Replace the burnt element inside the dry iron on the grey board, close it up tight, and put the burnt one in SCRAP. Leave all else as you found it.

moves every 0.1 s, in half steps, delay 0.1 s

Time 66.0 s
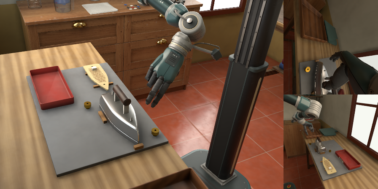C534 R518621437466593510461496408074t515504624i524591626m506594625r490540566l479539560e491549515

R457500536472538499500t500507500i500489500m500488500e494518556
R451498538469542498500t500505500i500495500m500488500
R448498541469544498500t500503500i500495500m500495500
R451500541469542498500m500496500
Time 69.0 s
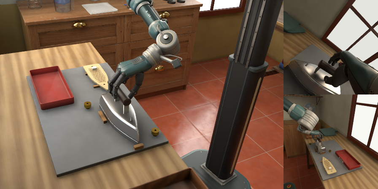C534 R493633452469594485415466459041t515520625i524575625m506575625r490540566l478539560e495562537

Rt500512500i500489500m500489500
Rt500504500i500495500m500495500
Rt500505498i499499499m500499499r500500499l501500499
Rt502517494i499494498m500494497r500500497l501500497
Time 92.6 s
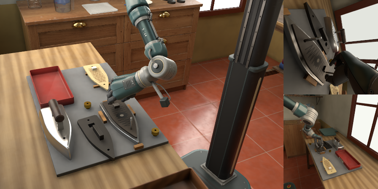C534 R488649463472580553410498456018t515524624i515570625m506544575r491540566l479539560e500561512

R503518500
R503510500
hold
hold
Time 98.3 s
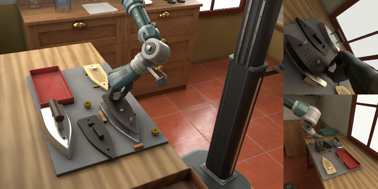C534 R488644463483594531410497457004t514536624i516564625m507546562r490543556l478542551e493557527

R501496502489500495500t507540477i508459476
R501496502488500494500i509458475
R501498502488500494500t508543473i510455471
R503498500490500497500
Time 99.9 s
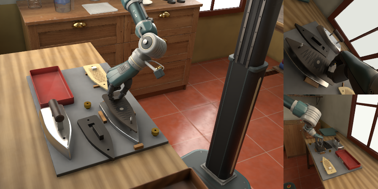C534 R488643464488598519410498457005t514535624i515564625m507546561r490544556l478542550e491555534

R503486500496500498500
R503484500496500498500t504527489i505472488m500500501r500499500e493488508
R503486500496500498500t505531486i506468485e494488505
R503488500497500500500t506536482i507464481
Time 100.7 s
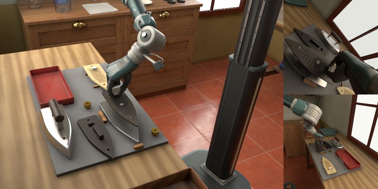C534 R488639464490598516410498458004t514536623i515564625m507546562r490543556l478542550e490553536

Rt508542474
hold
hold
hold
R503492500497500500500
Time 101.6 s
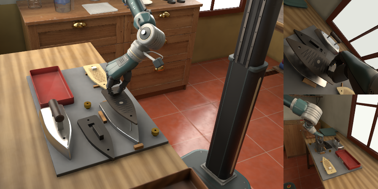C534 R488637464491599514410498457003t513538623i515565625m507546562r490543556l478542550e489552538

R502486499
R502490499497500500500
hold
hold
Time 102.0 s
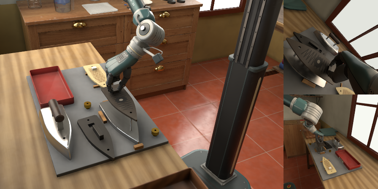C534 R487635464492599511410498458003t513538623i515566625m507546562r490543556l478542550e489551539

R498500504t508540476i511452470
R490500510
R476498518
R463498524501500502500e493482525
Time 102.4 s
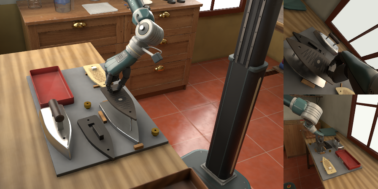C534 R486636465492599511410498457003t513538623i515565625m507546562r490543556l478542550e488550542

R449498535e492476533
R438498543e494476542
R425498550498502501500e494474549
R420498554e496472548
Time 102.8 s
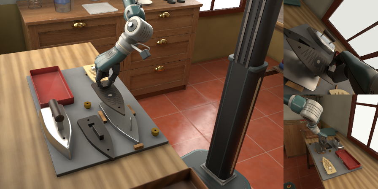C534 R474635473491599512409497458003t513538623i515565625m507546562r490543556l478542550e487545550

R417498556500500503500
R416496554
R417496556
R417498556e501478532
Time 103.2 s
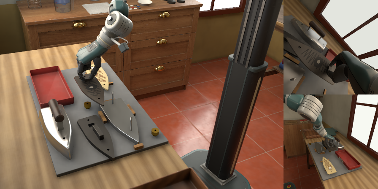C534 R456636484490599512409496458003t513538623i515565625m507546562r490543556l478542550e487540559

R417498556501502502500e501478524
R416498554e500484517
R419496555e501488514
R419498555500500503500e500490510
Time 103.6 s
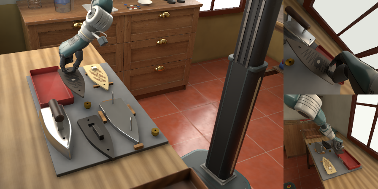C534 R438636496490599513409496458003t513538623i515565625m507546562r490543556l478542550e487537563

R424500551e498496501
R428508548e498502491
R441516541e498510484
R454526532e498518477
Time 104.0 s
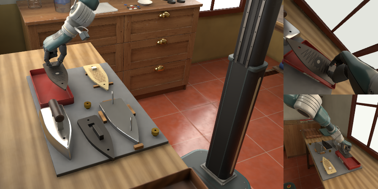C534 R421637507489599513409495458003t513538623i515565625m507546562r490543556l478542550e487537562

R471534521e500526473
R481538514
R493542508
R500542503
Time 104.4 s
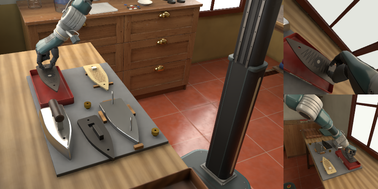C534 R415645511489599513409495458003t513538623i515565625m507546562r490543556l478542550e487542557

R503538500
R504530499
R504522499
R506516501
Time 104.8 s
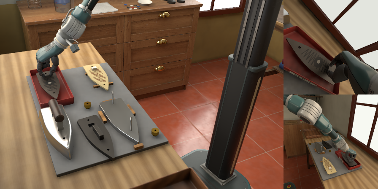C534 R415653511489599513409495458003t513538623i515565625m507546562r490543556l478542550e489548553

R504510499
R503504500501502502500
hold
hold
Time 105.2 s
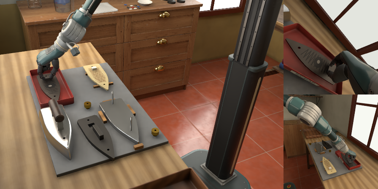C534 R415655511488598513409495459003t513538623i515565625m507546562r490543556l478542550e489550551

R506502501t506531484i508461480
Rt502511496i502485496
R506502501t500499500i500501500
Rt500499500i500502500
Rt500499500i500502500
Rt501498500i500501500
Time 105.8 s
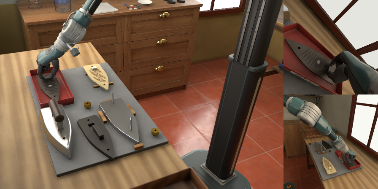C534 R415655511488598513409495459006t512536623i515569625m507546562r490543556l478542550e489550551

Rt501492501i500505500m500499502r500499501l500499501
Rt502485501i500507500m500498506r500499502l500499503
Rt503483502i500508500m500498507r500498506l501497504
Rt504484502i500502500m500499507r500499504l501498505
Rt504487502i500498500m499500506r500498504
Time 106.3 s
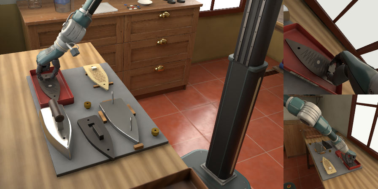C534 R414654511488598513409495459018t513527623i515576625m507543569r490541560l478539554e489550551

Rt504489501i500495500r500498503
Ri500495500r500499503l500500502
Ri500497500
Rt503494502r500500502l500500502
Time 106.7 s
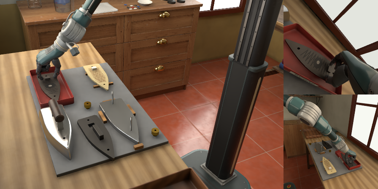C534 R414654511489598513409495459022t515520624i515572625m506543573r490539564l478539557e489549551

R506504501t503490501i500503500m500500501r500500502
R506492501t503491501r500501501l501500502
R507478502r500501501
R504450502t500501500i500501500e489460528
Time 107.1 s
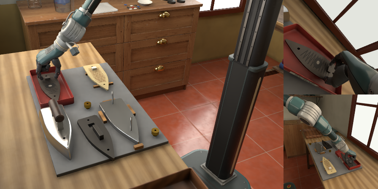C534 R415653511489598513409495459031t518512625i515574625m506543574r490540566l479539559e489548553

R506430501t498506500
R504436499t497507500
R504456499
R504478499500498500500
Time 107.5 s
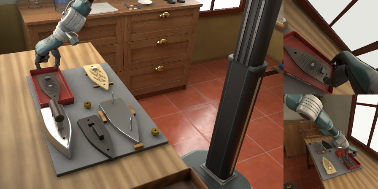C534 R415642512488598513409495459027t516517625i515574625m506543574r490540566l479539560e487539559

hold
hold
hold
Ri500502500m500500501
Rt500493501i501510502m500501512
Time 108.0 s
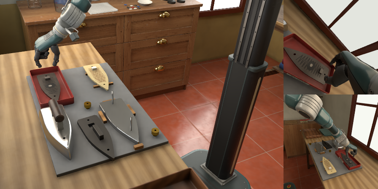C534 R415640511488598513409495458026t515518625i515575626m506543574r490540566l479539560e487538560

Rt500482501i504520501m499511532
Rt500474499i504525499m498540546
Rt500477497i506519497m501559536
Ri505511497m501545516
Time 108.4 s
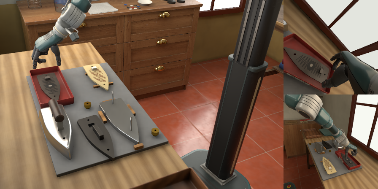C534 R415640511488598513409495458082t515494625i520602625m505579623r490540566l479539560e487538560

Ri504504499m502527502
hold
hold
R515498504t500507501i500498500m500497500
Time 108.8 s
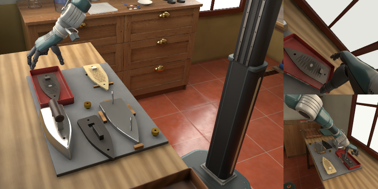C534 R415640511488598513409495458096t515488623i524605624m506606625r490540566l479539560e487538560

R530498507499500498500t500509501i500495501m500495500
R552498514496500498500t500507501i500494501m500495500
R571498519493500498500i500495500m500495500
R593498526491498494500t500504501i500498500m500498500e524488567
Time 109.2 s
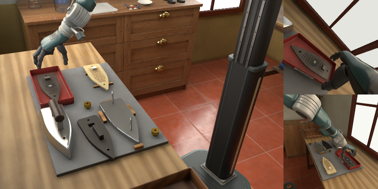C534 R424640514490599511409495458088t515497624i524598626m506600625r490540566l479539560e489538569

R607496531491498494500t500511501i500496501m500496500r500500498l500500498e529486570
R615498532491498494500t500499500i500499500m500498500r499500500l500501500e534488570
R614500530490498493500r500500501l500500501e535490564
R605506527491498492500r500500501l500500501e531490552
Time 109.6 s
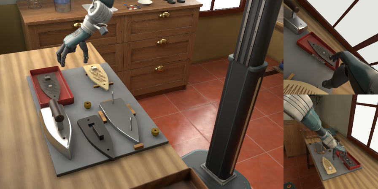C534 R447640520494600504410496457083t515499625i523596626m506597625r490540566l479539560e496535583

R592512524492500493500e527496540
R573520518495500496500e518502524
R552524514496498498500
R529522506
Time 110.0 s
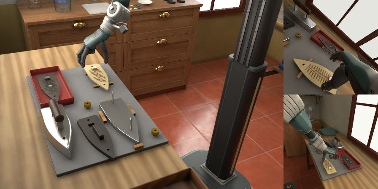C534 R462644524497600499410497457085t515497625i524596625m506597625r490540566l479539560e500535589

R514518502499500498500
R504510499
hold
hold
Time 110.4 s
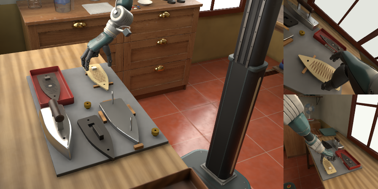C534 R464646524498600499410497457085t515497625i524596625m506597625r490540566l479539560e500536589

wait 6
R502498499
hold
hold
R503498500
hold
hold
R503506500
R501514502
